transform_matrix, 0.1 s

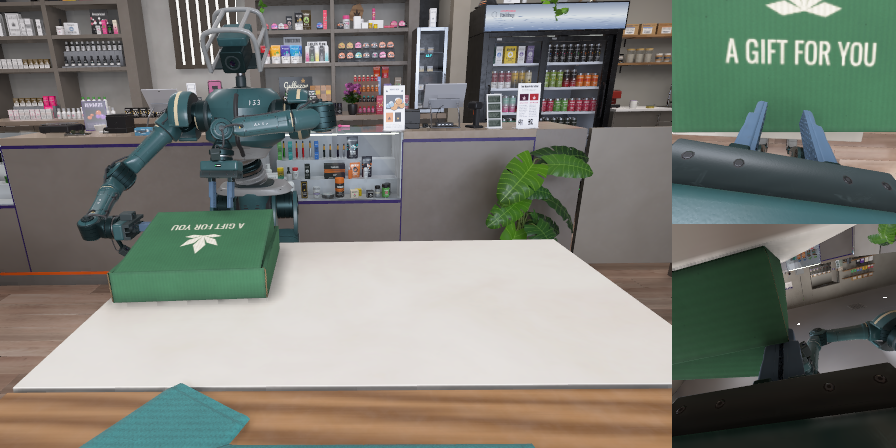R 489 -168 87, -5 100 0, -100 -5 0, 2. L 508 20 157, 25 -3 -97, -16 -99 -1, 40. Base. Camera 1717 365 472, -95 -1 -30, -1 100 -2
right matrix: 0.002 -0.999 -0.046 0.489 0.003 -0.046 0.999 -0.168 -1.000 -0.002 0.003 0.087; gripper: 0.002
left matrix: 0.956 -0.159 0.248 0.508 -0.156 -0.987 -0.030 0.020 0.250 -0.010 -0.968 0.157; gripper: 0.040
base: 0.000 0.000 0.000

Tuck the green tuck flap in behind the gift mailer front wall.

right matrix: 0.002 -0.999 -0.055 0.488 0.003 -0.055 0.999 -0.167 -1.000 -0.002 0.002 0.085; gripper: 0.004
left matrix: 0.960 -0.159 0.229 0.506 -0.156 -0.987 -0.030 0.020 0.231 -0.007 -0.973 0.150
